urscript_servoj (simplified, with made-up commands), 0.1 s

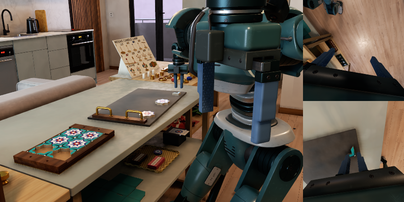R joints 75 140 -122 73 117 -56 -125, -138 -692 62, 0 0 -100, -72 69 0, 22. L joints 2 109 12 100 111 -100 13, 357 472 339, 0 0 -100, 0 100 0, 110. Torso joints 390. Base. Camera 589 792 479, -34 -89 -29, -93 36 -3
right: servoj([1.3123, 2.4408, -2.1263, 1.2804, 2.0410, -0.9699, -2.1736])
right: rq_move(205)
left: servoj([0.0276, 1.8962, 0.2117, 1.7399, 1.9382, -1.7406, 0.2308])
left: rq_move(0)
set_torso([0.390])
set_base([0.000, 0.000, 0.0000])

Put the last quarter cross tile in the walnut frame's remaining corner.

right: servoj([1.3556, 2.4230, -2.1593, 1.2275, 2.0336, -0.9662, -2.1987])
left: servoj([0.0278, 1.8959, 0.2112, 1.7401, 1.9371, -1.7405, 0.2306])
